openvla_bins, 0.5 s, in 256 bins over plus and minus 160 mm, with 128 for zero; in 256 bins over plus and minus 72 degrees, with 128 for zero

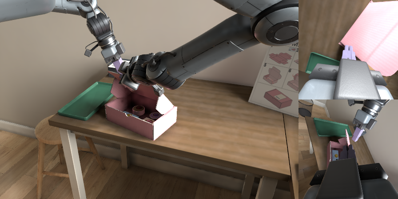R -83 -81 887, -37 -1 93, 43 -89 16, 6. L -101 -103 1035, 41 83 39, -15 48 -86, 1. Base. Camera 1289, -1 -88 -48

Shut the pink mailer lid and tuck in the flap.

126 133 128 142 133 118 0 187 158 121 124 151 149 15 128 128 128
